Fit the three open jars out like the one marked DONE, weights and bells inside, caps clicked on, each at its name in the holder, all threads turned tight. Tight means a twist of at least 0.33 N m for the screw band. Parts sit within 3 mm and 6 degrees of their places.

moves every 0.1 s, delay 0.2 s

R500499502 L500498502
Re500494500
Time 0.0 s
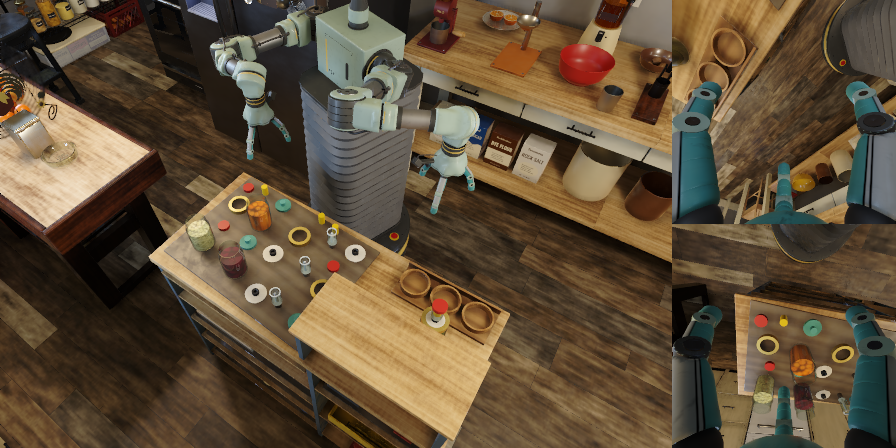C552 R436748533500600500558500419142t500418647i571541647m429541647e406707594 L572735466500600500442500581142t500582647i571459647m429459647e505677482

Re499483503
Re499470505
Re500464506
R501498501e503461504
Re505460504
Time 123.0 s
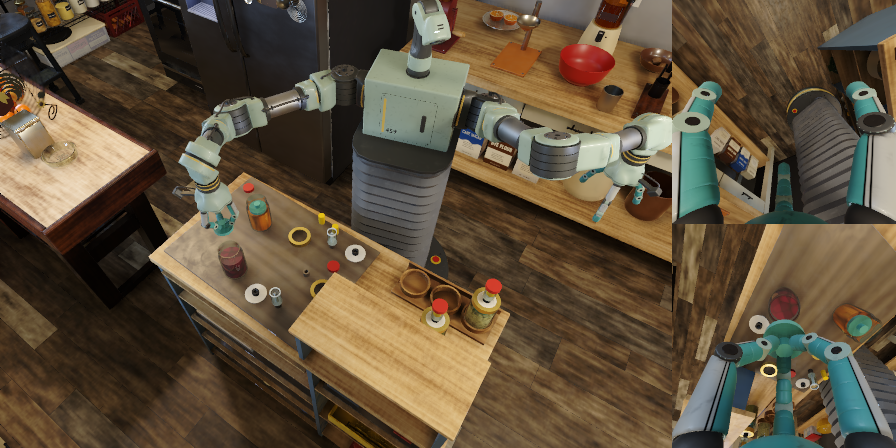C552 R418741441500600500557500582013t500486646i513508646m487507646e424705508 L683735455500600500443500418142t500582647i571459647m429459647e618671432

R500498502500501500500
R500498501500503500500
R500498501500506500500
R500498500500509500500
R499498501500513500500
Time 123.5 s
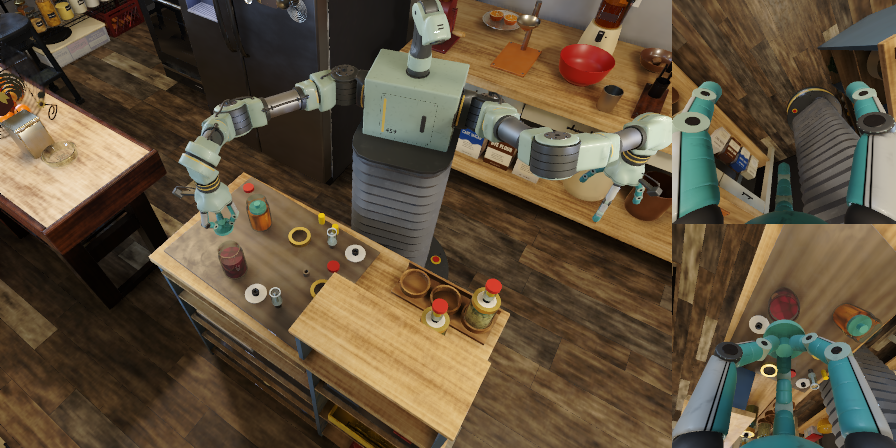C552 R418741441500600500557500582013t500486646i513508646m487507646e424705508 L683735456500600500443500418142t500582647i571459647m429459647e618671432

R499498501500516500500
R498500501500519501500
R498503501500520501500
R498512501500520500500
R498522501499519500500
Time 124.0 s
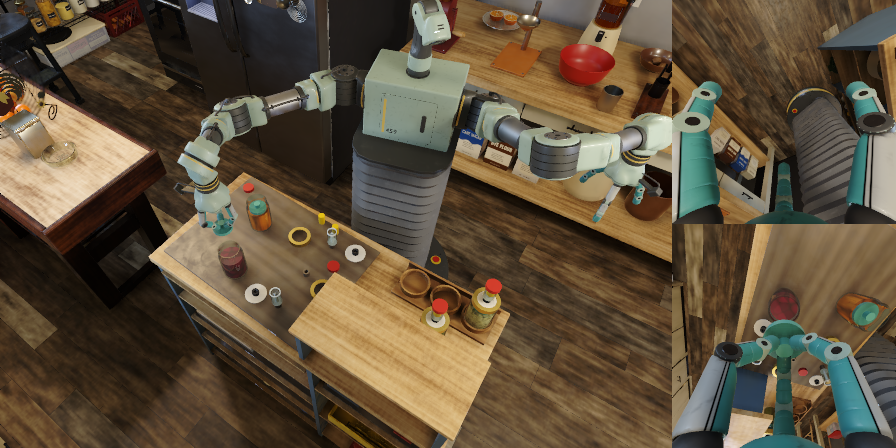C552 R418741441500600500572500570013t500486646i513508646m487507646e424704508 L683735455500600500443500418142t500582647i571459647m429459647e618671432

R499531501500515500500
R499534501500511500500
R499531501500507500500
R500524502
R500515502
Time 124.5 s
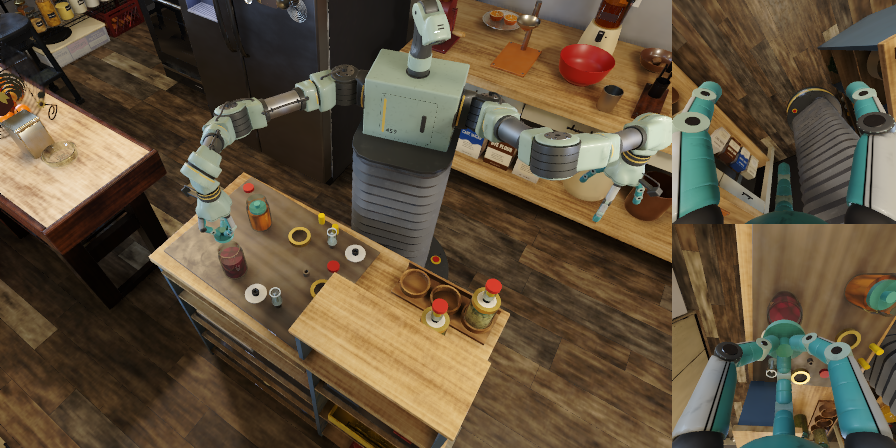C552 R417751441500600500587500550013t500486646i513508646m487507646e423708509 L683735455500600500443500418142t500582647i571459647m429459647e618671432

hold
R501502501
R501499501
hold
hold
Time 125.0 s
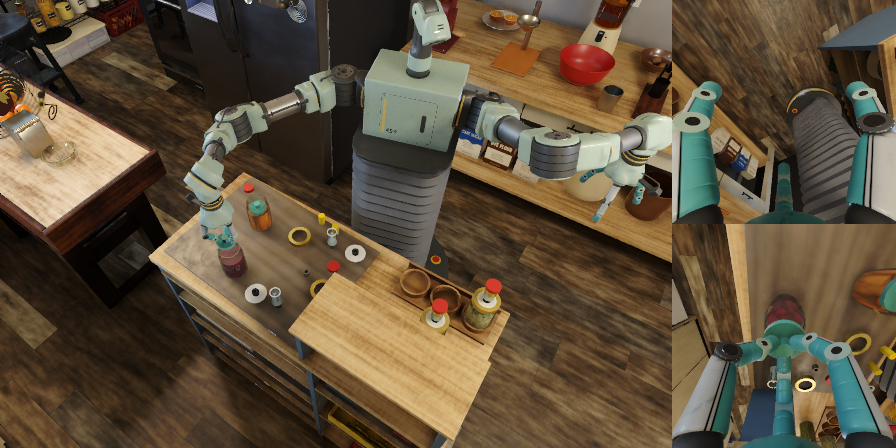C552 R416758441500600500588500547013t500486646i513508646m487507646e423712510 L683735456500600500443500418142t500582647i571459647m429459647e618671432

hold
R500500502
R500503502
R500505502
R500506502
R500506502
R501506502
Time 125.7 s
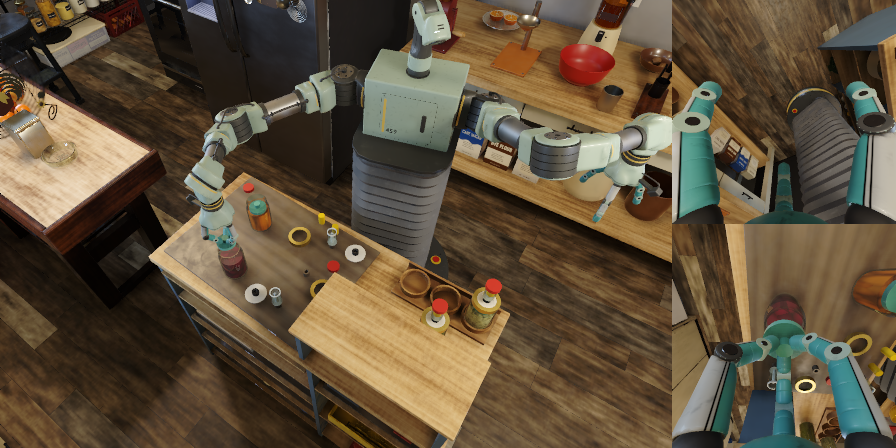C552 R416759441500600500588500547013t500486646i513508646m487507646e423713510 L683735455500600500443500418142t500582647i571459647m429459647e618671432

R501505502
R501505502
R500505501
R500506501
R501506501
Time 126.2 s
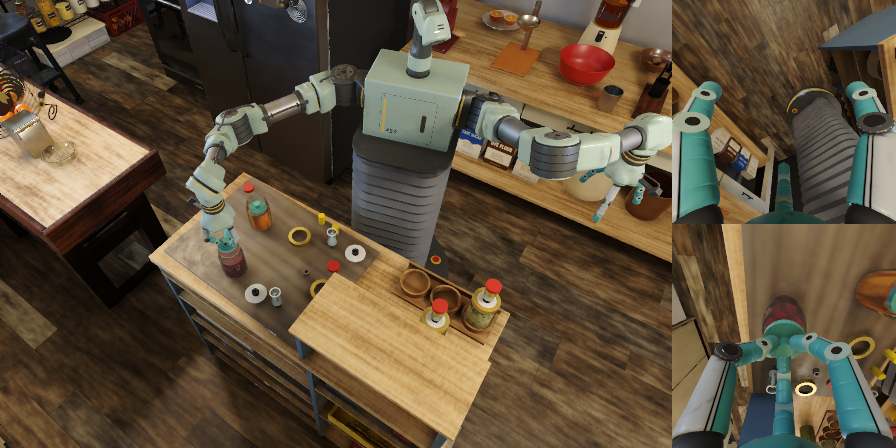C552 R416762441500600500588500547013t500486646i513508646m487507646e422715511 L683735455500600500443500418142t500582647i571459647m429459647e618671432

R501506501
R501505501
R500505501
R500505501
R500505502
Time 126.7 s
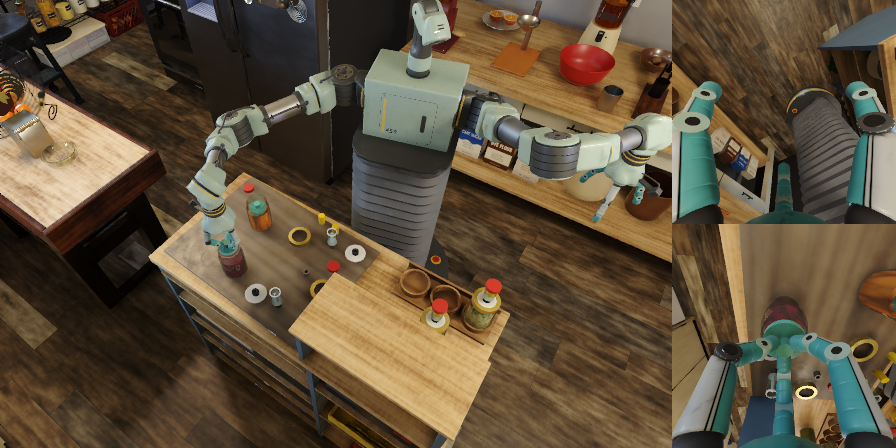C552 R416765441500600500588500547013t500486646i513508646m487507646e423717511 L683735455500600500443500418142t500582647i571459647m429459647e618671432

R501506502
R501506502
R501506501
R500505501
R500505501
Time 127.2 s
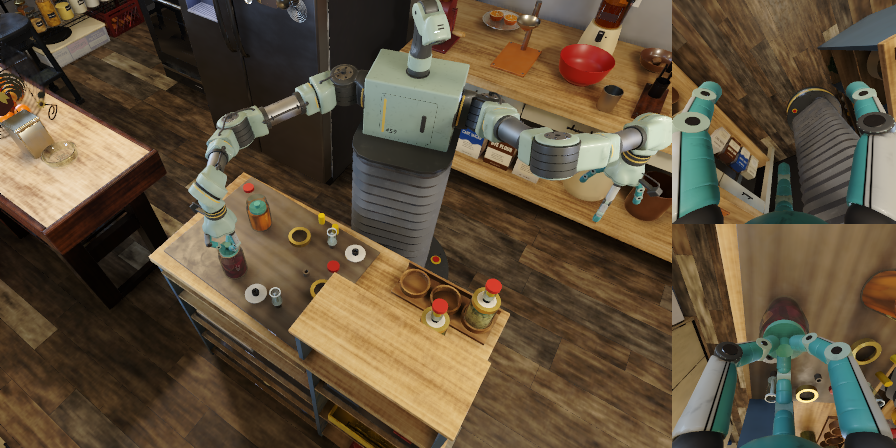C552 R416768441500600500588500547013t500486646i513508646m487507646e423719511 L683735455500600500443500418142t500582647i571459647m429459647e618671432

R500505501
R501506501
R501505501
hold
hold
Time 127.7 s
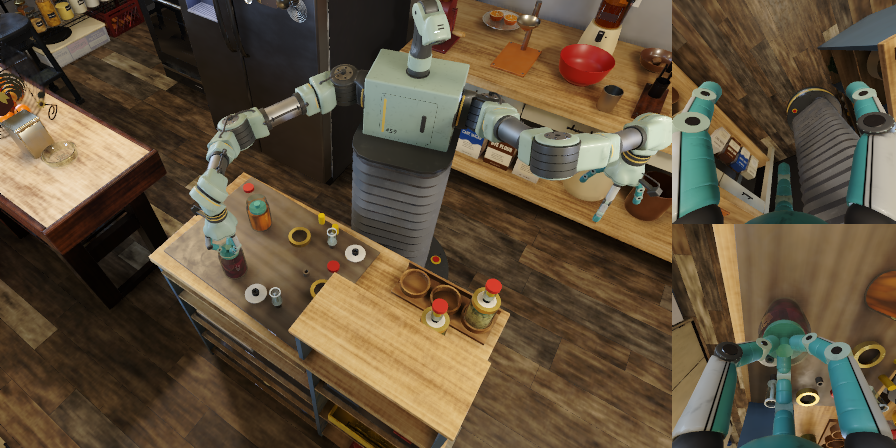C552 R416771441500600500588500547013t500486646i513508646m487507646e423720511 L683735455500600500443500418142t500582647i571459647m429459647e618671432

hold
Rt500508497i489495495m513495494
Rt500502499i497498499m504498499
Rt500499500i501500500m499500500
Rt500498500i502501500m498501500
Rt500498499i502501499m498501499
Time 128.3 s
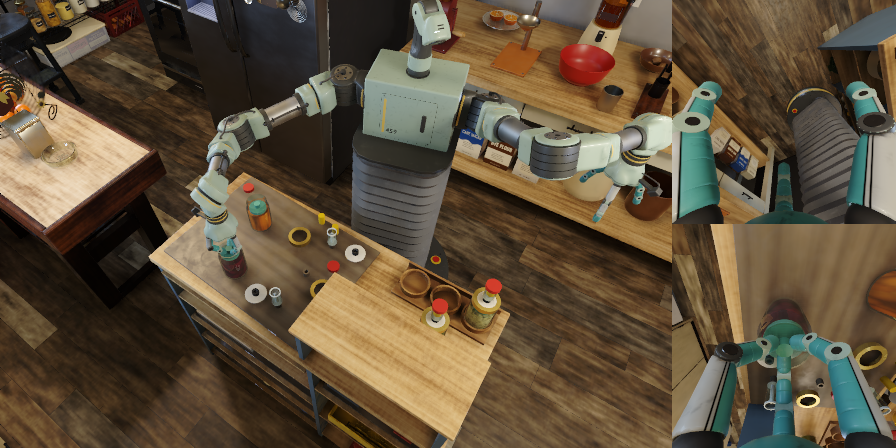C552 R416772441500600500588500547015t500485646i514508646m487508647e423721511 L683735455500600500443500418142t500582647i571459647m429459647e618671432

hold
hold
Ri499500500
Ri499500500
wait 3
R500497501m498501500
R500494501m498501501
R501490501
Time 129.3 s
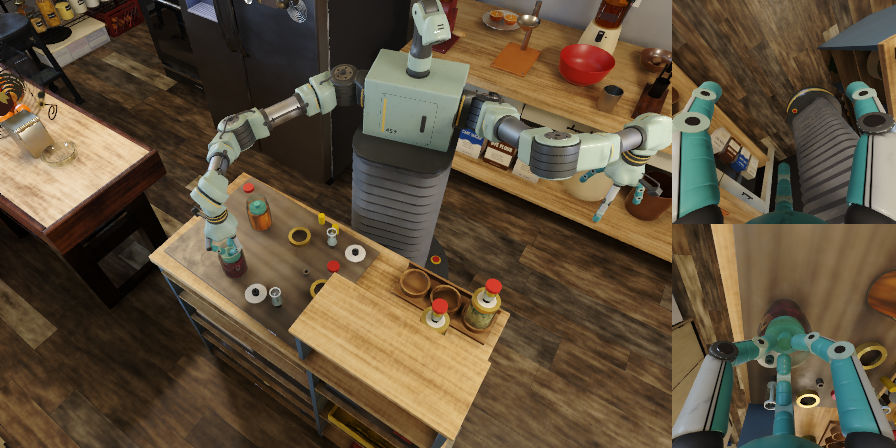C552 R416772441500600500588500547019t500482645i515509645m485508646e423721511 L683735455500600500443500418142t500582647i571459647m429459647e618671432

R501486502t500499501i501500501
R500485502t500498501
R500488502
Ri501501500
hold
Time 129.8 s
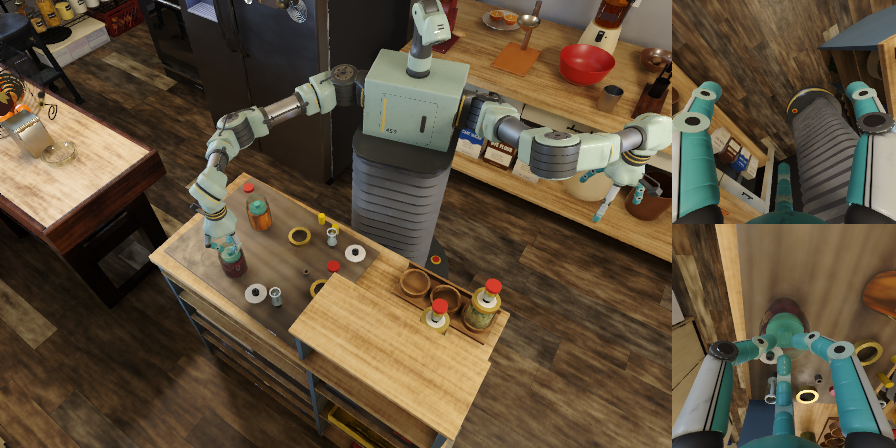C552 R416768441500600500588500547022t500481646i516509646m483510647e423719511 L683735455500600500443500418142t500582647i571459647m429459647e618671432

hold
Rt500499500i501500500m499501499
R502497499500502500500t500493500i506503500m494503499
R504495498500504500500m494503500
R506493495500508500500
R508493492500511500500
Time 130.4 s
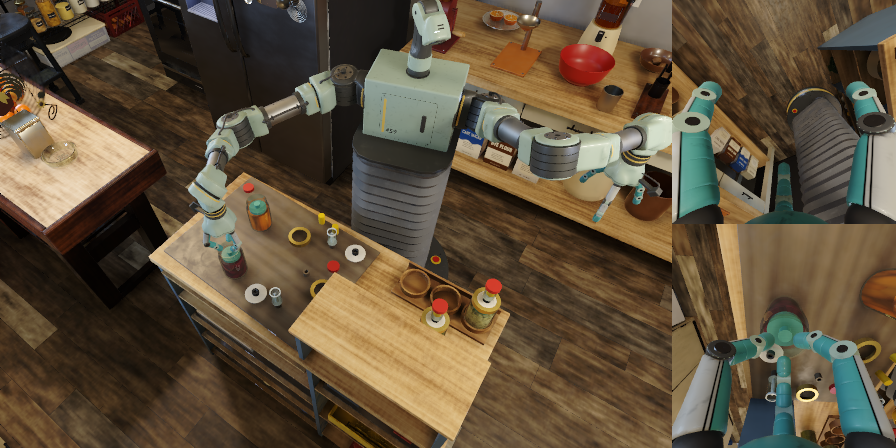C552 R417767441500600500589500546029t500477646i520511646m481511646e423718511 L683735455500600500443500418142t500582647i571459647m429459647e618671432

R511493488500514500500
R513494486499517500500
R515495484500520500500
R515496483500522500500
R516497481500523500500
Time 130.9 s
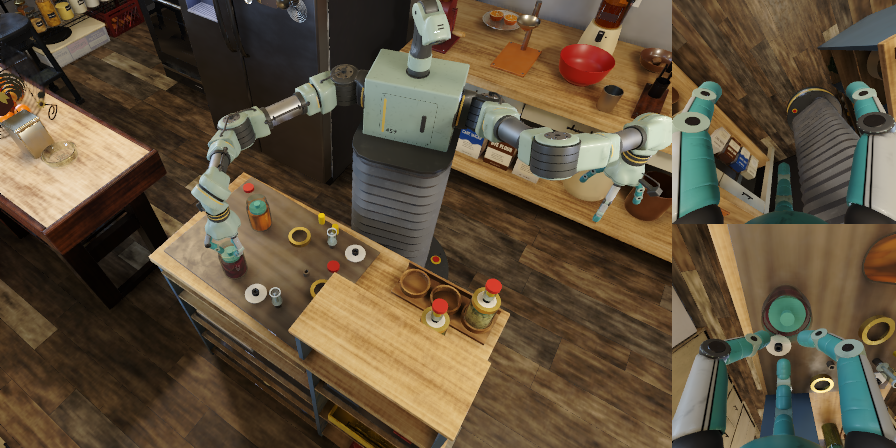C552 R420765437500600500596500529036t500474646i523513646m477513647e424716507 L683735455500600500443500418142t500582647i571459647m429459647e618671432

R516499481500523500500
R517502481499523500500
R517506482499523500500
R517513482499523500500
R516520482500522500500
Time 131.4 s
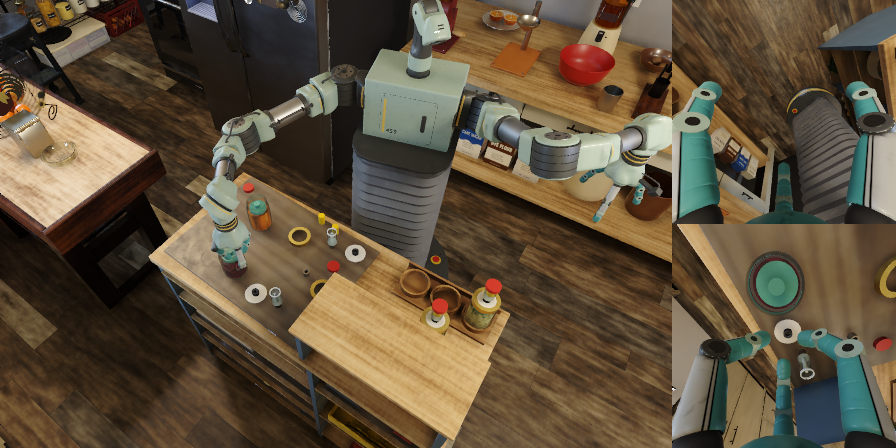C552 R427765428500600500600500497036t500474646i523513646m477513647e429714499 L683735455500600500443500418142t500582647i571459647m429459647e618671432

R515530483500521500500
R513536485500519500500
R511540489500515500500
R507537494500510500500
R504530498
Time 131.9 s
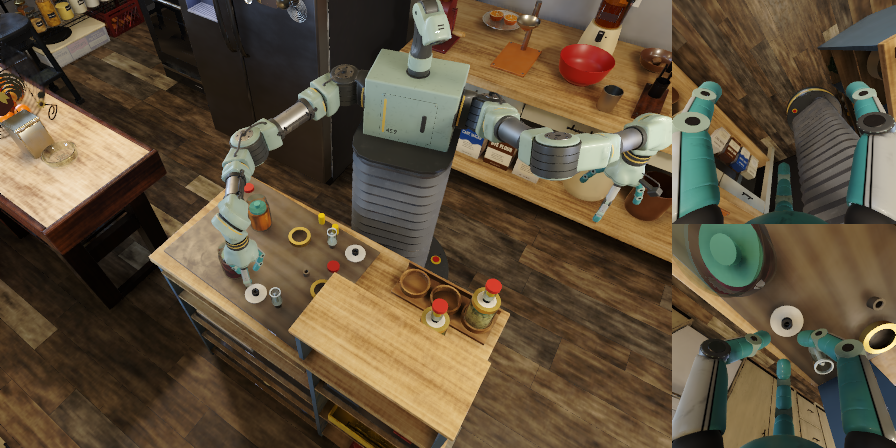C552 R433776421500600500594500467036t500474646i523513646m477513647e435717492 L683735455500600500443500418142t500582647i571459647m429459647e618671432

R502522500
R501512501
hold
hold
hold
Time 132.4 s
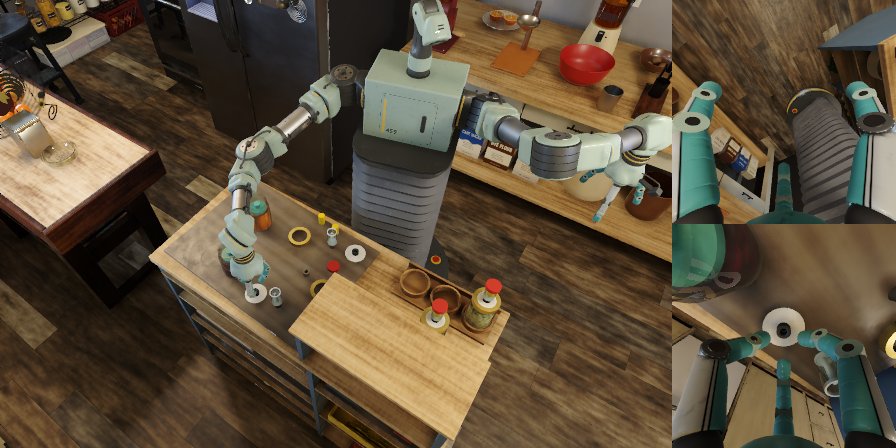C552 R435787419500600501592500461036t500474646i523513646m477513647e439724490 L683735455500600500443500418142t500582647i571459647m429459647e618671432

R500505502
R500512502
R500520502
R500523501
R500522501
R500517502
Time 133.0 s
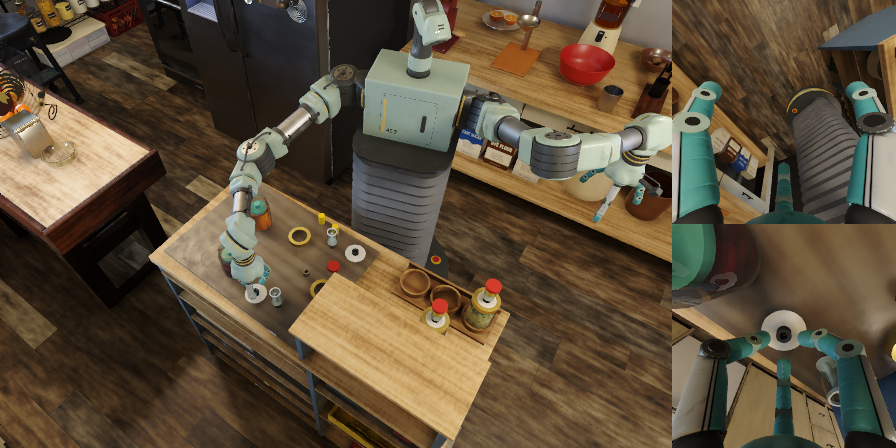C552 R435791419500600501592500461036t500474646i523513646m477513647e439726490 L683735455500600500443500418142t500582647i571459647m429459647e618671432

R500509502
R500504502
hold
Rm500501500
hold
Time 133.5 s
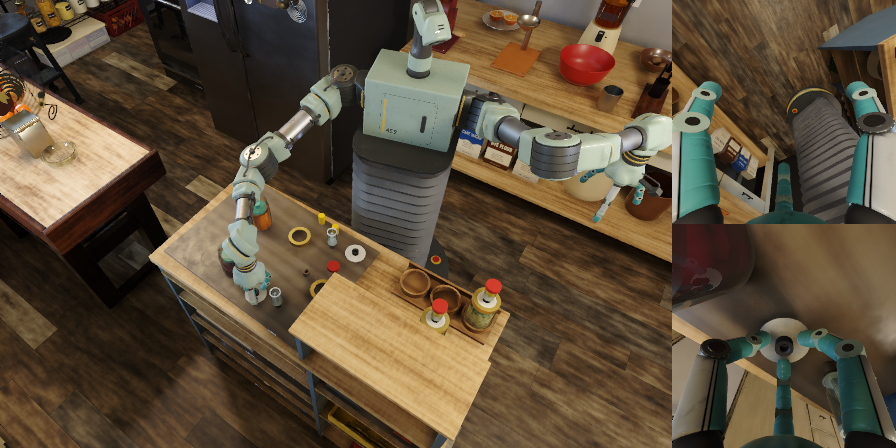C552 R435797419500600500592500461036t500474646i523513646m478512646e441730489 L683735455500600500443500418142t500582647i571459647m429459647e618671432

hold
Rt500504500i496498500m504498500
hold
Rt500504500
Rt500504500i496498500m504498500
Rt500504500m504498500
Rt500504500i496498500
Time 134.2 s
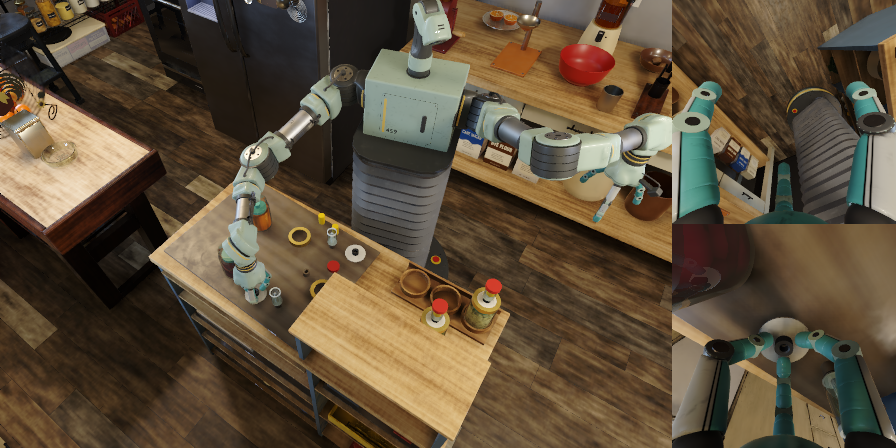C552 R435798419500600500592500461028t500477646i520511646m481511646e441730489 L683735455500600500443500418142t500582647i571459647m429459647e618671432

Rt500504500i496498500m504498500
Rt500504500i496498500m504498500
Rt500499500i496498500m504498500
Rt500501500i499500500m500501500
Rt500505498i494497497m506497497
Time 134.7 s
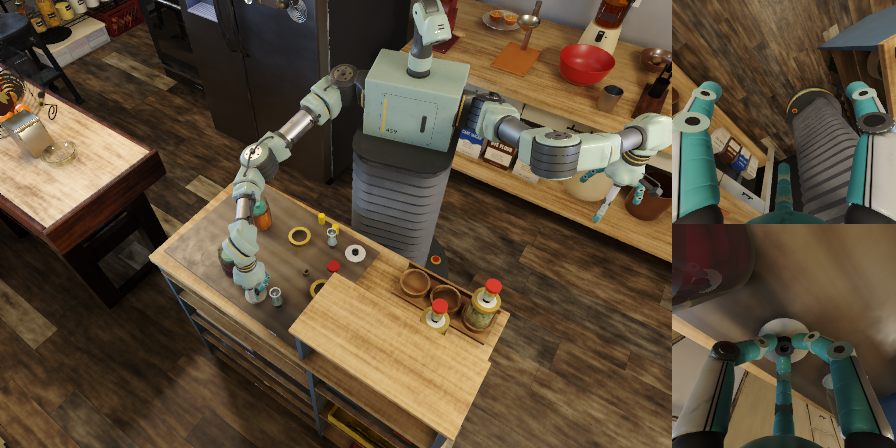C552 R435797419500600500592500461019t500483647i516509647m486508647e441730489 L683735455500600500443500418142t500582647i571459647m429459647e618671432

Rt500511495i488494493m512494493
Rt500514494i484491491m516491491
Rt500512494
R501496502
R501491502
R500482502
